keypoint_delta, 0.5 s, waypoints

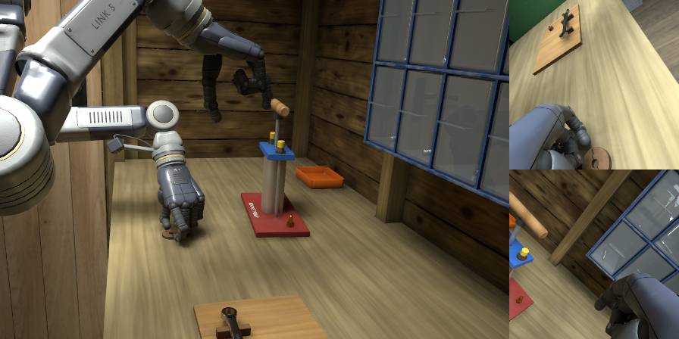R -14 103 709, 20 98 9, 89 -22 41, 47, tips 15 4 123, 15 89 124, 6 44 74, -10 40 66, -21 39 59. L -140 379 820, -2 100 2, -51 -2 86, 26, tips 16 -18 106, 16 -75 107, 6 -43 74, -10 -40 66, -22 -39 59. Base. Camera 377, 1 27 96, 100 -5 0

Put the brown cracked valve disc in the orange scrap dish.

R500500500496501498504499502t500500500i500500500m500500500r500500500l501500499 L500500500505500493495499509t501495500i501509500m500500500r500500500l500500500 B500500500
